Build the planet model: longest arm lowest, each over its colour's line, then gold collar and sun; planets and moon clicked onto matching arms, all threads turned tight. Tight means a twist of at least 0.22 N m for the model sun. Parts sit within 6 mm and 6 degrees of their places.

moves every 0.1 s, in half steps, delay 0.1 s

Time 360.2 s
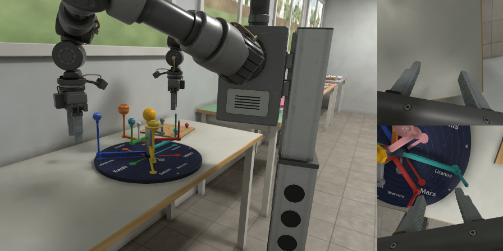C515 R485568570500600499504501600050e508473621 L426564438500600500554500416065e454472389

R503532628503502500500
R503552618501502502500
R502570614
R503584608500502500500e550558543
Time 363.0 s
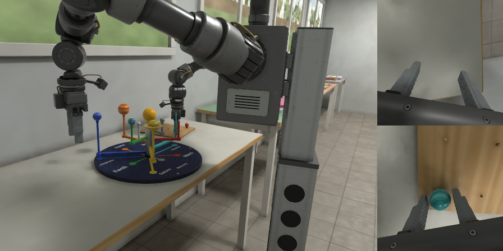C515 R487613627500600500507500600034e534509646 L426564438500600500554500416065e454472389

hold
hold
hold
R500478497
R500454493
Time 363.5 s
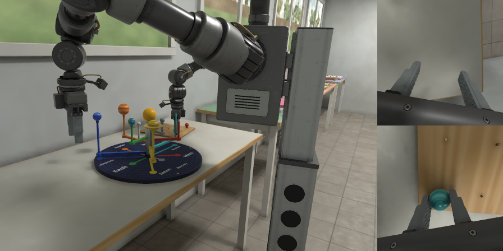C515 R487613627500600500507500600031e534509646 L426564438500600500554500416065e454472389

R500426476
R502410454500498500500
R501404428
R501410411500496497500e468446483
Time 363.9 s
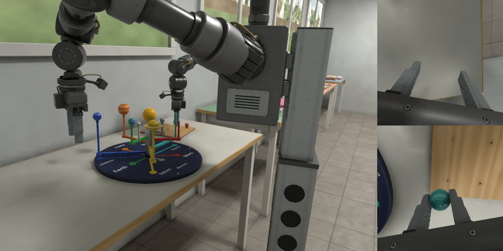C515 R487595618499600500506500600031e535501646 L426564438500600500554500416065e454472389

R499414402500496497500e453436472
R499414402499496498500e453422465
R500418404499496498500e452424460
R503420407499496498500e454428456
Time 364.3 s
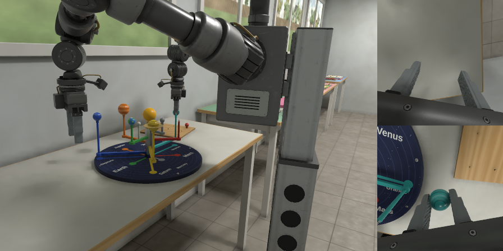C515 R487580602499600500504500600031e528491642 L425564438500600500554500416065e454472389

R502426413500496500500e458422451
R501436426e466428453
R500448438499498498500e474444460
R500460451499498498500e481462470
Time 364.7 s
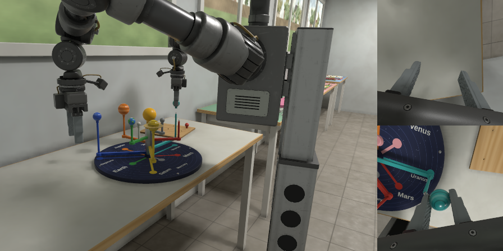C515 R487566586499600501502499600031e520476633 L425564438500600500554500416065e454472389

R501474467
R501482480
R500490490
hold
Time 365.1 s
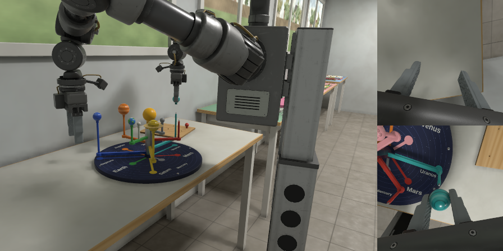C515 R487561580500600500501500600031e517470628 L425564438500600500554500416065e454472389

R500500500
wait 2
R502520499
R502538499
R503546500
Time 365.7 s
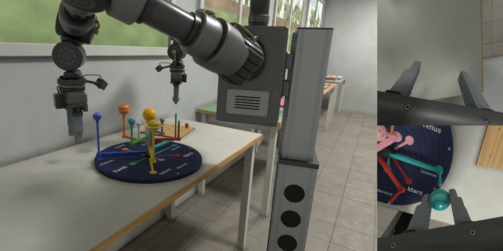C515 R487562579500600500501500600031e517470628 L426564438500600500554500416065e454472389

R501540502
R501532502
R500522500
R500512500
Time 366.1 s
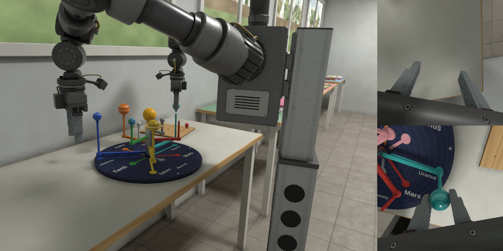C515 R488570580500600500501500600031e514476628 L425564438500600500554500416065e454472389

R500504500
hold
hold
R500506500
R500514500
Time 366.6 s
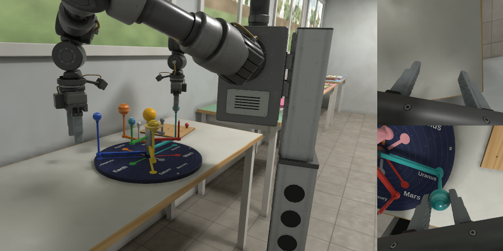C515 R488572579500600500501500600031e513478628 L425564438500600500554500416065e454472389

R500518500
R500522500
R500528500
R500532500
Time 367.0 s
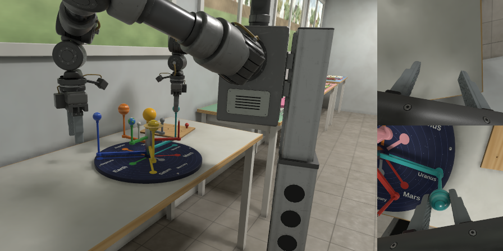C515 R488573579499600501501499600031e513479628 L426564438500600500554500416065e454472389

R500532500
hold
hold
hold
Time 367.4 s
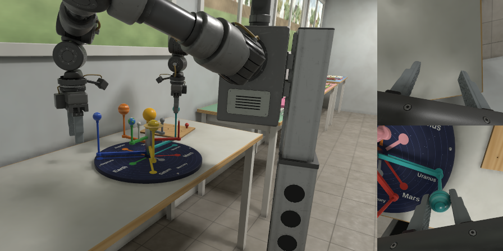C515 R488574579499600501501499600031e512480628 L426564438500600500554500416065e454472389

R500508500e499496498
R500494500499498498512
R501492502
hold
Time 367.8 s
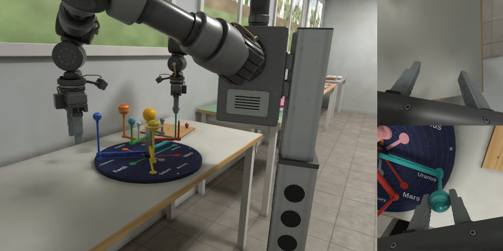C515 R487574579500600500500500600038e512478628 L425564438500600500554500416065e454472389

hold
R502494499
R500476503
R500456510
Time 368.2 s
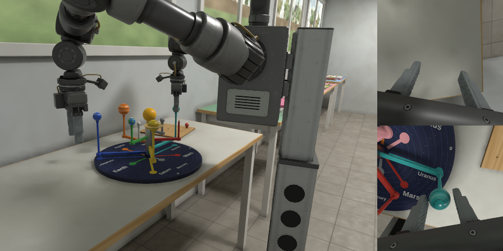C515 R488572579500600500500500600043e513478628 L426564438500600500554500416065e454472389

R504446534498502501500
R512454562
R518488595500502500500
R520526614499502498500e579534556
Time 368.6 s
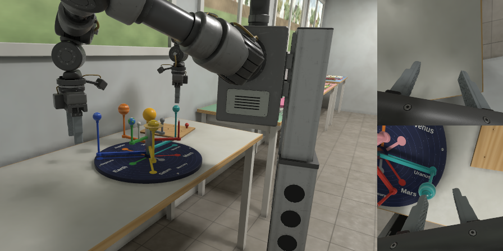C515 R489563588499600500501500600043e522473633 L426564438500600500554500416065e454472389

R519554619500504497500e573550554
R516562619e568556547
R519566617503502500500e566556541
R519564617501502502500e562548532
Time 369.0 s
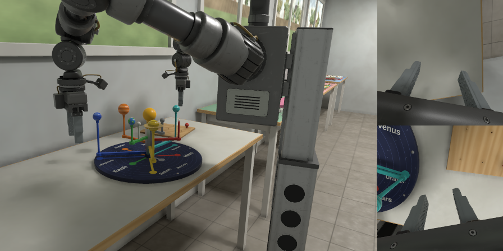C515 R492573611501600499503501600043e537482643 L425564438500600500554500416065e454472389

R520566618501504502500
R517566618
R517566618
R518564615503502500500e535550514
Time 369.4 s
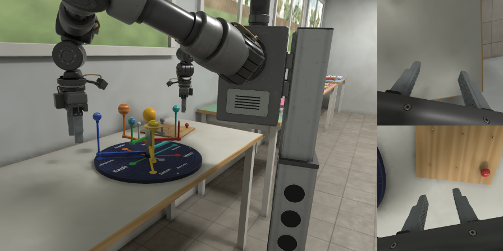C515 R496586635500600499505501600043e549491649 L426564438500600500554500416065e454472389

R518562612e524546510
R516560609501504502497e515548507
R511548588e508536504
R508532560
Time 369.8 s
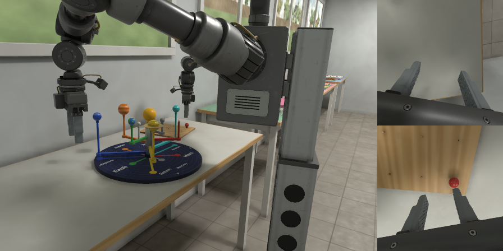C515 R500598656500600499507501600043e554500651 L426564438500600500554500416065e454472389

R501516529
R500504510502500499500
hold
hold
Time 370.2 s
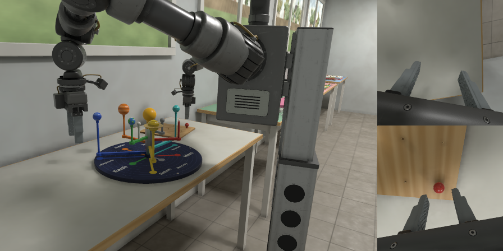C515 R501601662500600500507500600040e554503652 L426564438500600500554500416065e454472389

hold
hold
hold
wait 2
R500516497
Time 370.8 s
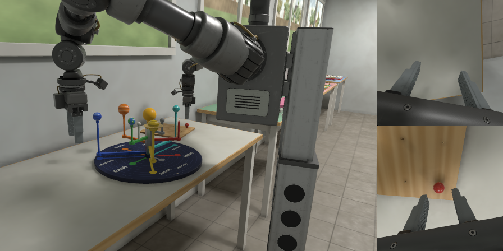C515 R500601662500600500507500600040e553503652 L426564438500600500554500416065e454472389

R502534496
R502550496
R500552497
R499546498
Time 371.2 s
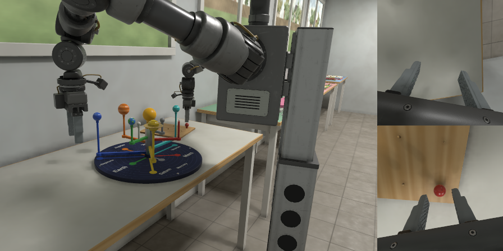C515 R501607662500600500507500600040e552506651 L426564438500600500554500416065e454472389

R500532500
R500516500
hold
hold
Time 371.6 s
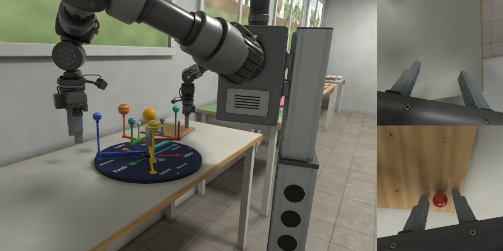C515 R501614661500600500507500600040e550509651 L425564438500600500554500416065e454472389

R500498500500500500470
hold
hold
hold
hold
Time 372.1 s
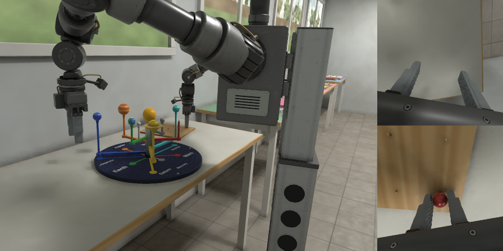C515 R501614661500600500507500600022e550509651 L425564438500600500554500416065e454472389

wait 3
R500476497
R500450490
R498424462
R496416432500500500500
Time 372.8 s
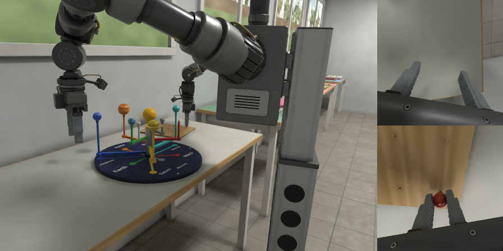C515 R500609661500600500507500600021e552507651 L425564438500600500554500416065e454472389

R490420404500498500500
R490426387
R490434379499498498500
R490434379e466462490
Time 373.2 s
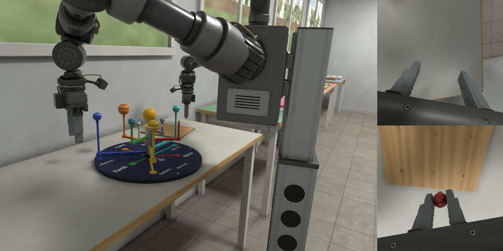C515 R499594644499600500506500600021e555501652 L426564438500600500554500416065e454472389

R490434375499498498500e454448486
R492434375499498498500e443438479
R491434374e432428470
R491436377499498498500e426426462
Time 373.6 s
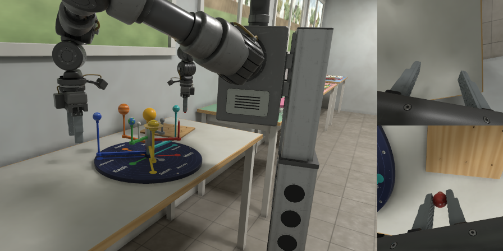C515 R497581620499600501505499600021e546492649 L426564438500600500554500416065e454472389

R491436377e424428456
R491438374499498498500e418436448
R490446372497498500500e415438435
R489456368
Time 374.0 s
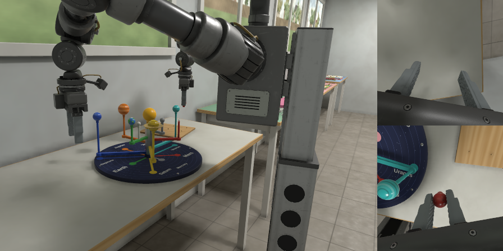C515 R496568596499600501504499600021e532478640 L425564438500600500554500416065e454472389

R489476363499498498500
R489492363499498498500
R490504372499496498500
R492508385e415486401
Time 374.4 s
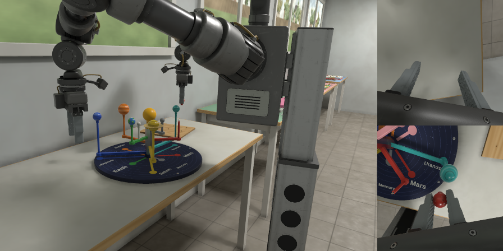C515 R494562570500600501502499600021e512469623 L426564438500600500554500416065e454472389

R494508406e435490416
R495506427e454494432
R497504451
R498502470
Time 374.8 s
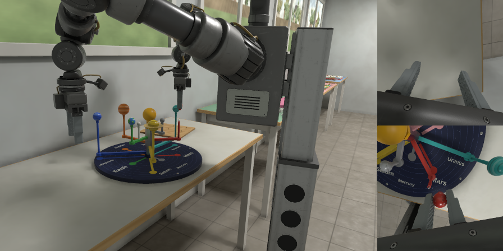C515 R492563551500600501501499600021e498467605 L425564438500600500554500416065e454472389

R500500486
R501500494
hold
hold
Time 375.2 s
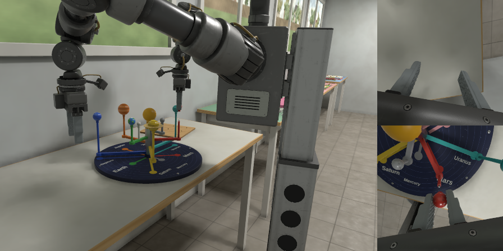C515 R492564546500600500501500600021e495467601 L425564438500600500554500416065e454472389

hold
R500516500
R499532498
R500542497
R499536498
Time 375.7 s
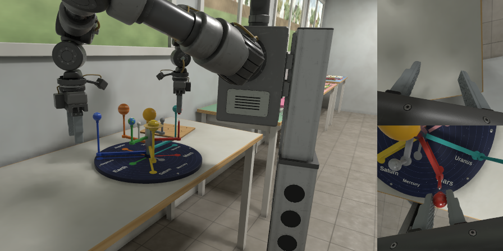C515 R492568546500600500501500600021e494470601 L426564438500600500554500416065e454472389

R500528500
R500520500
hold
hold
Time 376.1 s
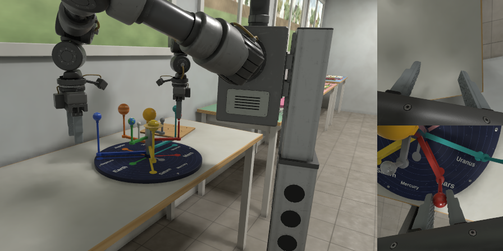C515 R492573546500600500501500600021e491475600 L426564438500600500554500416065e454472389

hold
R500506500
R500512500
R500516500
R500518500
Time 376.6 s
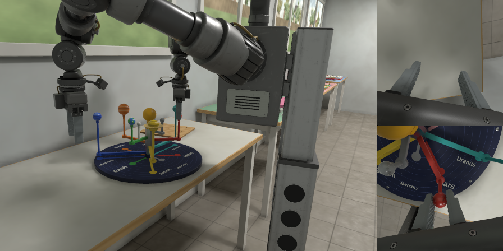C515 R492574546500600500501500600021e490476600 L426564438500600500554500416065e454472389

R500522500
R500526500
R500528500
hold
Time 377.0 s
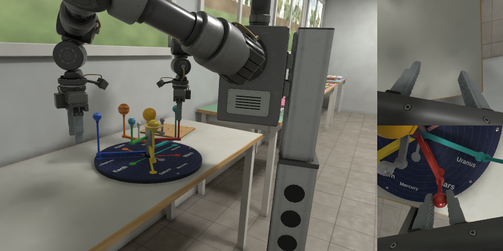C515 R492575546499600501501499600022e490477600 L426564438500600500554500416065e454472389

hold
hold
hold
R500506500
R500492500499498498511
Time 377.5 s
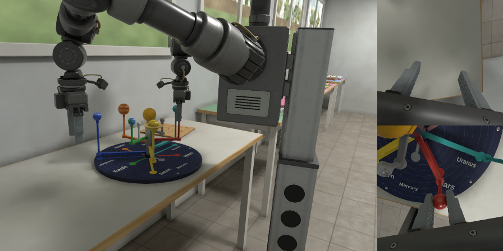C515 R492575546500600501501499600021e489478599 L426564438500600500554500416065e454472389

R500490500
hold
hold
R500494500
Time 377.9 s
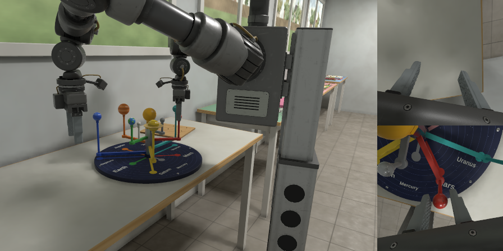C515 R492574546500600500500500600032e490477600 L425564438500600500554500416065e455472389

R500478503e511474505
R501456512e526454513
R508434536
R515420566500500500528
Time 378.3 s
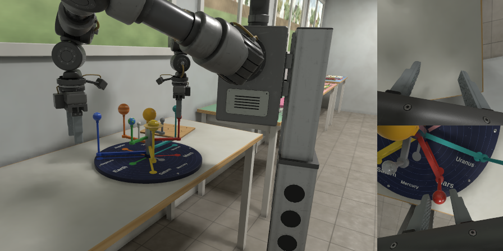C515 R492570547500600500500500600032e492472601 L425564438500600500554500416065e454472389

R521418591
R521424605
R522430610e625470593
R520432608500502500500e630474582
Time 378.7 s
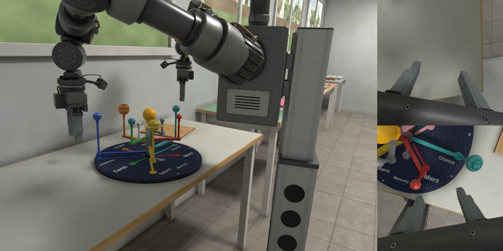C515 R495554563500600500500500600061e511462618 L426564438500600500554500416065e454472389

R520432604e629468560
R521436598e619466540
R517448579e597468522
R511466556e561482510
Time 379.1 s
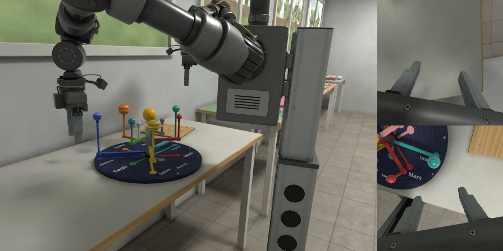C515 R499541583500600499501501600060e537456631 L426564438500600500554500416065e454472389

R504482529
hold
R498500501
hold
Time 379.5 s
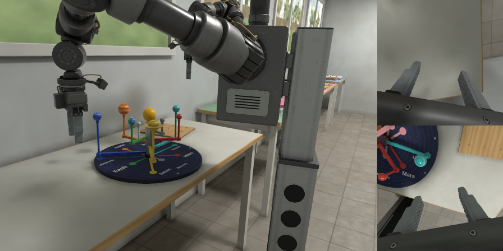C515 R501536591500600499501501600060e545454633 L426564438500600500554500416065e454472389

hold
hold
hold
hold
